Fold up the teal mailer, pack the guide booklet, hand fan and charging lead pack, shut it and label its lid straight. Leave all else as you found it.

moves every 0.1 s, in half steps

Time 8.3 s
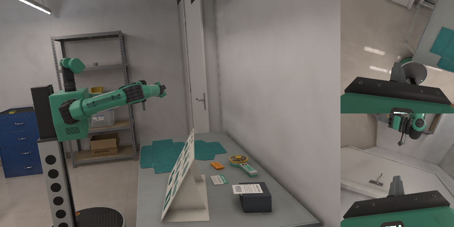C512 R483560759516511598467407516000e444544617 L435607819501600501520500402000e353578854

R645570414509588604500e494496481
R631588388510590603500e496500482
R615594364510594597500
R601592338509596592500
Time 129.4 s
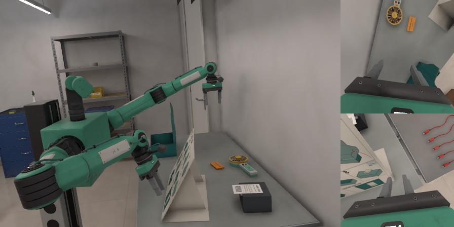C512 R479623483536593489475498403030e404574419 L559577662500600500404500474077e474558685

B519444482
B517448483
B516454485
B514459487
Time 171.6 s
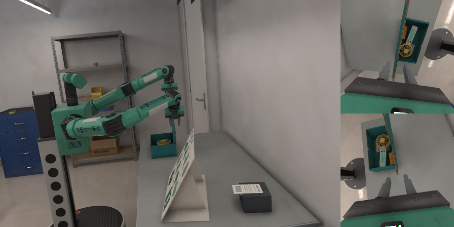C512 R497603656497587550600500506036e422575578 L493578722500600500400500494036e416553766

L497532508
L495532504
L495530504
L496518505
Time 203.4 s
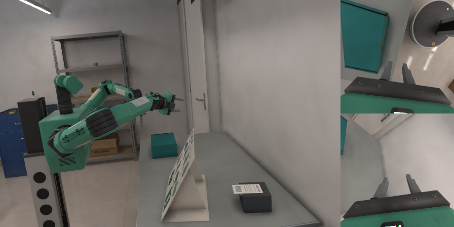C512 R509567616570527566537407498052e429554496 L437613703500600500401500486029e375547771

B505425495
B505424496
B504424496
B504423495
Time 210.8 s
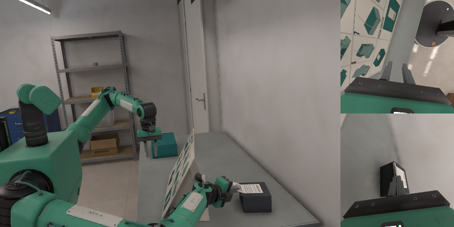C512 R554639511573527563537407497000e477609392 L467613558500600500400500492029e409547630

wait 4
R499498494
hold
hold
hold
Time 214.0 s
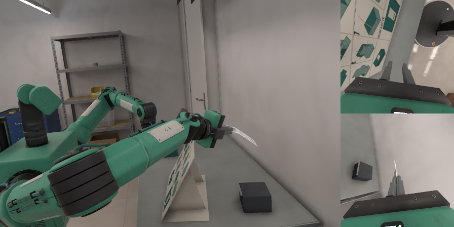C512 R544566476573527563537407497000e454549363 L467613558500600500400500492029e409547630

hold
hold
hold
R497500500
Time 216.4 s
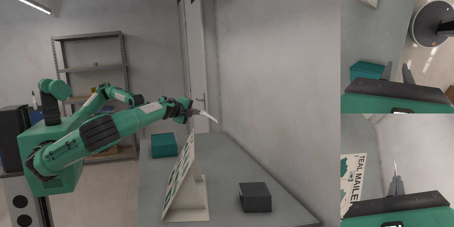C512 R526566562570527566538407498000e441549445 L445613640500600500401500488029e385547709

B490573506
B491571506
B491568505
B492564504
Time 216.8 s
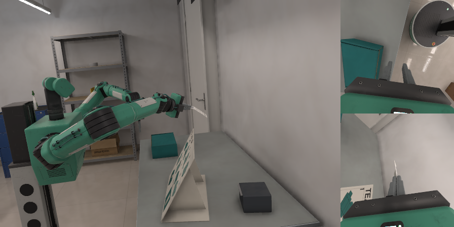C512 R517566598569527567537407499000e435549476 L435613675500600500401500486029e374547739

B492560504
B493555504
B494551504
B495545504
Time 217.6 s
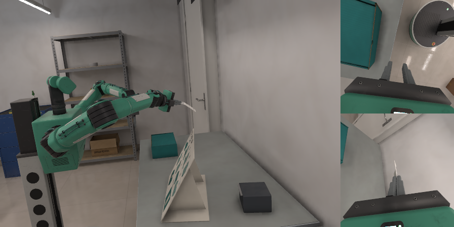C512 R507566636568527568537407500000e427549514 L424613711500600500401500484029e361547777

B499510501
hold
hold
hold
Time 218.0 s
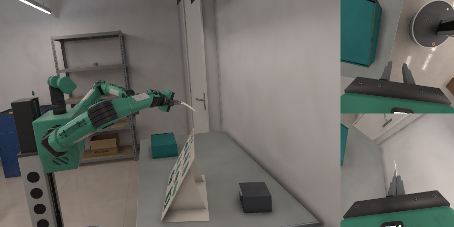C512 R507566637568527568538407499000e426549517 L423613712500600500401500484029e360547779

hold
hold
hold
hold
hold
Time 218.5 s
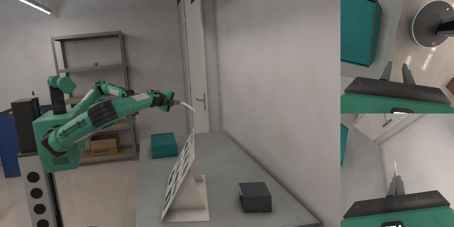C512 R507566637568527568537407500000e426549517 L423613713500600500401500484029e360547779

R489510514 L518500496
R479526532500498500500 L540500493500502500500
R470546550 L566502489500504500500
R462558561500498500500 L582504484500504500500e566484462
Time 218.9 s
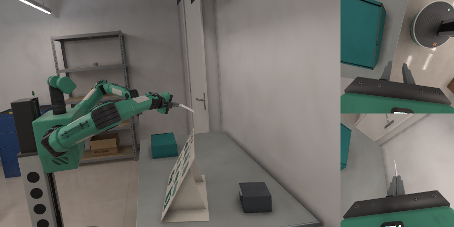C512 R503571643567527569538407500000e430553520 L431613711500600500401500485029e367546776

R456562569 L590504483500504500500e572486457
R454560571501496498500 L590504483e571492456
R454560571 L589504484498504499500e571500456
R454562571500496500500 L592504484500506497500e569504454
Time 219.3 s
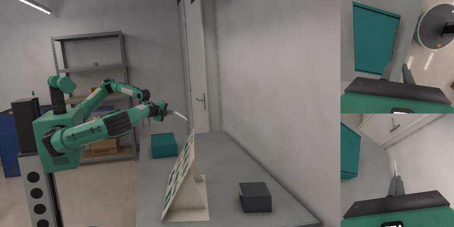C512 R494585658566527570537407501000e439564529 L451614708499600500401499488029e381544767

R456560569 L592504484e569508452
R456562569500496500500 L592504484501504498500e568512449
R457562570 L592502484500504500500e568516446
R454562571 L589502484498504499500e564518445
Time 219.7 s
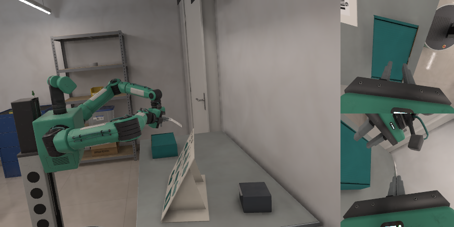C512 R485598673564527572537407502000e446573542 L471615705499600500400499491029e395546757

R454562571500498500500 L572502487
R454560571500496500500 L550502490500502497500
R454560571e516552575 L526498495
R457560568500496500500e512548571 L507498498
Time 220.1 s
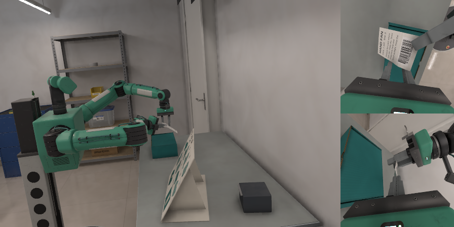C512 R477612688563527572538407502000e450584557 L483616704500600500400500493029e403549750

R462548561e508542563
R476534539e503532542
R486516522503498500500 L498496493500500500500
L498496499
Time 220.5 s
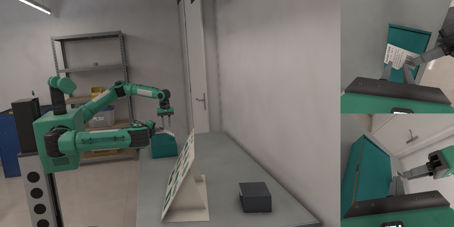C512 R471620698562527574537407502000e451591567 L483616703500600500400500493029e403549749

hold
R498498496
hold
hold
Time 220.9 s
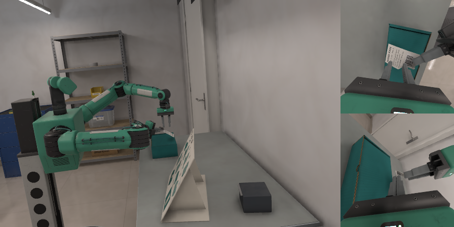C512 R471620698562527574537407502000e451591566 L483616704500600500400500493029e403549749

L497500498
R501496498 L498500496
hold
hold
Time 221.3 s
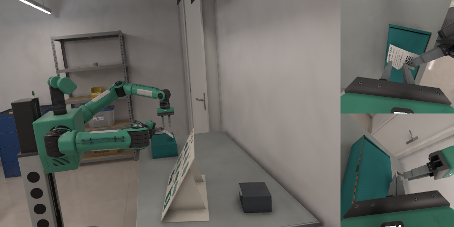C512 R471620698562527574537407502000e451591566 L483616703500600500400500493029e403549749

hold
L498492509
L501486518
L503482522e499494502
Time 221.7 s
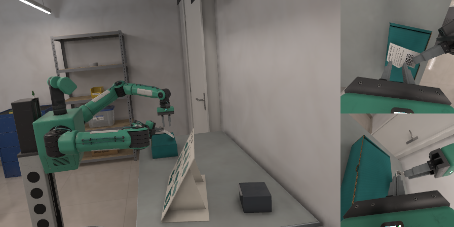C512 R471620698561527574537407502000e451591566 L483615705500600500400500493029e402549750

L504482521
L504482521
L503486520
L500490513
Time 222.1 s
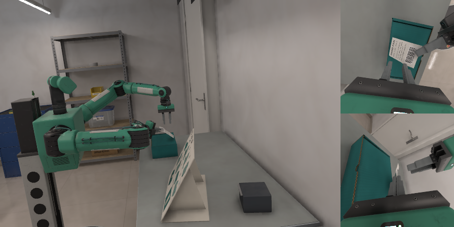C512 R471620698562527574537407502000e451591566 L484612710500600500400500493029e401548751

hold
hold
hold
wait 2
L498496496
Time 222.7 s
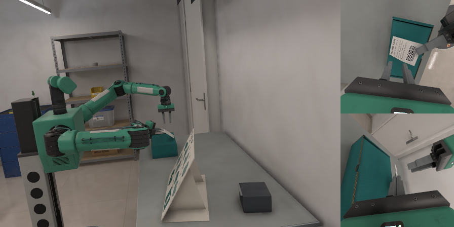C512 R471620698562527574537407502000e451591566 L484612711500600500400500493029e401548751

hold
hold
hold
R488506506500496500500 L496508495
R478516513500490500500 L493520490
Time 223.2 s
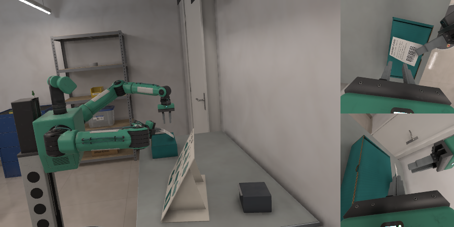C512 R470620698561527575537407503000e451591567 L484612710500600500400500493029e401548751

R476526512 L491526488
R479532504500496500500 L491526488
R481532498 L491524488
R485528496 L488524489e505504496
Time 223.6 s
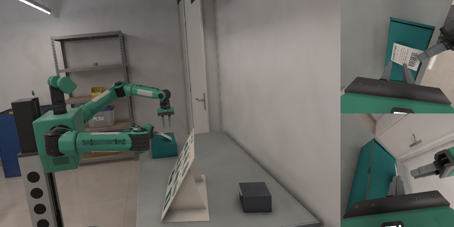C512 R466627700558527577537407504000e451597568 L483618708500600500400500493029e402550752

R487528498 L490524487
R487528498 L491524488
R487528498 L491526488
R490526497e498518503 L491526488
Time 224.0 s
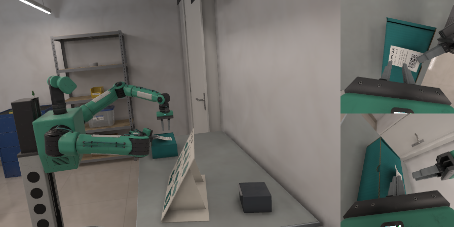C512 R464633700558527577537407504000e451602568 L481624706500600500400500493029e402552752

R492516497 L491524488
L491522488
L493512492
hold
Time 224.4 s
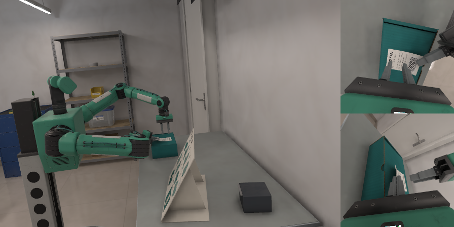C512 R463635700558527577537407504000e450603568 L480628704500600500400500493029e403553752

hold
L498520499
L498542499
L497548498e514520495
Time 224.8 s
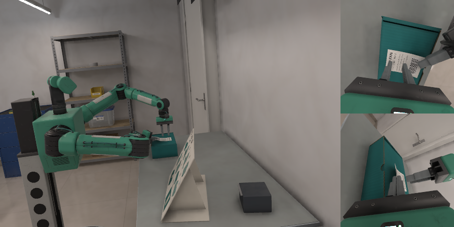C512 R463635700558527577537407504000e450603568 L480633704500600500400500493029e404556753

L497536498
L497526498
R498498499 L498520499
L498514499
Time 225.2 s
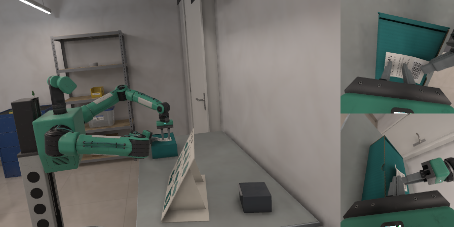C512 R463636700558527577538407504000e450603568 L480638704500600500400500493029e405557752

hold
hold
R498498499500500500500
hold
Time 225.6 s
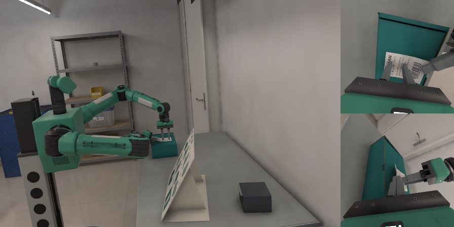C512 R463636700557528577539408505000e450603568 L480638704499600500400499493029e405558752

hold
hold
hold
R498496499501500498510
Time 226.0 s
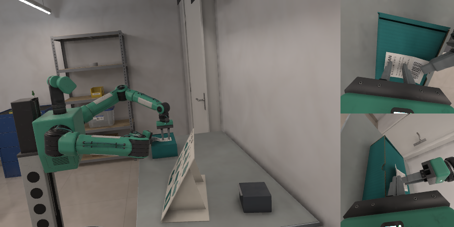C512 R463636700557528577539408505000e450603568 L480639704500600500400500493029e405558753

hold
hold
hold
R497500498498500499500
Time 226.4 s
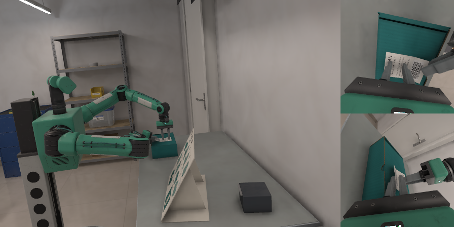C512 R463635700557527577538408504010e450604568 L480639704501600500400501493029e405558753

R482496497
R465490496
R455488496501500498500
R458488496 L498508499
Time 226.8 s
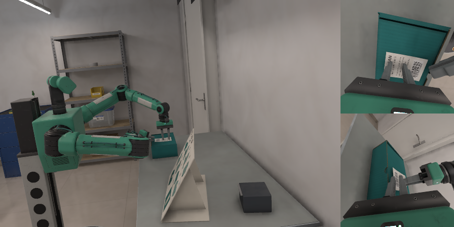C512 R457634699558527577537407504010e450604569 L480639704501600500400501493029e405558753

R455486496e502490511 L498500499
R460482497e502488511 L498488499
R474486498 L498476499
L496470499500500500518
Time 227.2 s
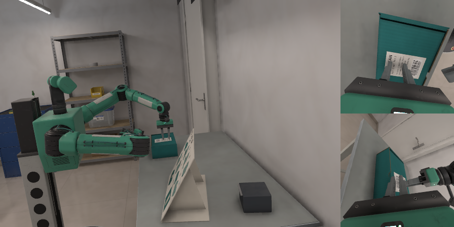C512 R450632699558527577537407504010e450602571 L480638704500600500400500493029e405557753

L485478496
L475486496500500500522
L472490497
L474494498
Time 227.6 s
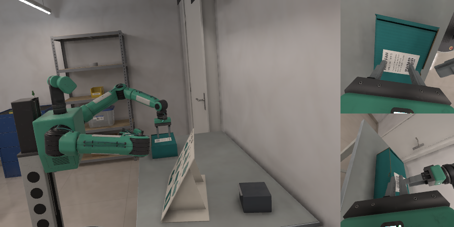C512 R449631699558527577537407504010e450602571 L476634704500600500400500493065e402555755

L484512498
L494526498e508510496
L497526498
L497516498
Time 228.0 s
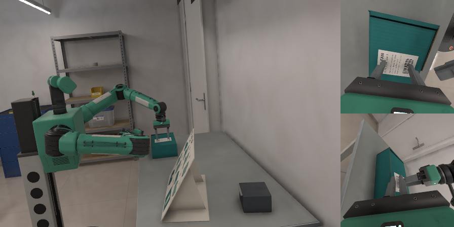C512 R449631699558527577537407504010e450603571 L474638704500600500400500493065e402556755

L497514498
L498512499
hold
L498510499
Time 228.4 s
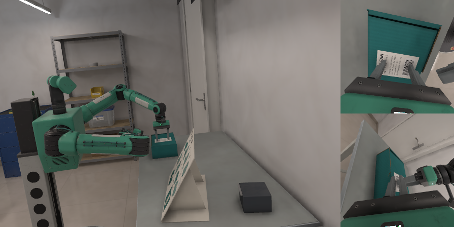C512 R449631699558527577537407504010e450602571 L474639704501600500400501493065e402556756

hold
hold
R498492486500500500510 L498488499
R494482471500500500530 L496462502500500503506
R490470453 L492428517e481472506
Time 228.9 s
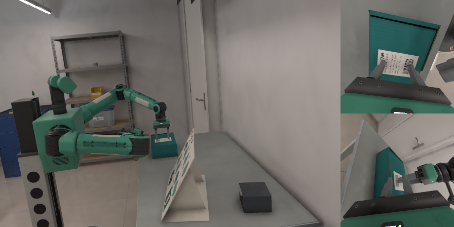C512 R449630696558527577537407504037e451602569 L474636704500600500400500493071e401556756

R486462442500500500522 L484410538500500500511e465462516
R487458438 L476422565
R490460437500500500520 L472442587500500500511
R491462438e494468435 L471456598
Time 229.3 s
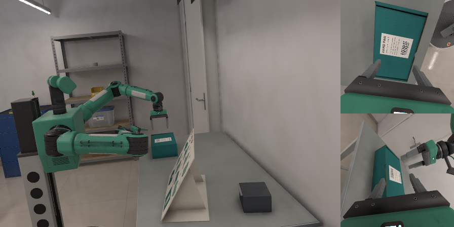C512 R447622684558527577537407504080e450596557 L470620717501600500400501493093e391550763

R491462438500500500520e491466438 L471456598502500501511e443498542
R488462436e487468438 L467456598e444496538
R487462438500500500510 L468456593502500501506e448502536
R490468450 L474464578e460506527
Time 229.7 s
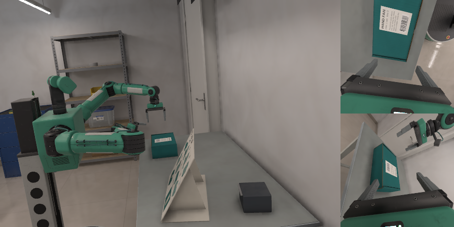C512 R445614671558527577537407504110e448589543 L464612738500600500400500493110e378550773

R494478465 L482474557e472504517
R497488480 L491488528
L497494508
hold
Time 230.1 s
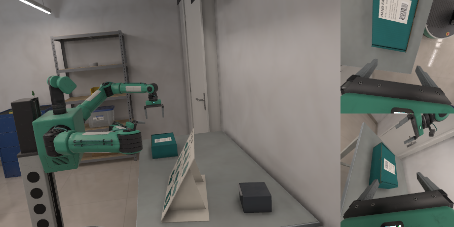C512 R444611666558527577537407505110e446586538 L461609746500600500400500493110e373551775

hold
hold
hold
hold
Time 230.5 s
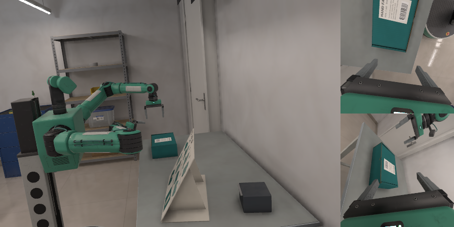C512 R444611666558527577537407505110e446586538 L461608746500600500400500493110e373551775

hold
hold
hold
hold
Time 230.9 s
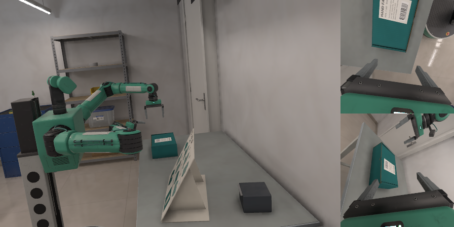C512 R444611666558527577537407505110e446586538 L461608746500600500400500493110e373551775

done
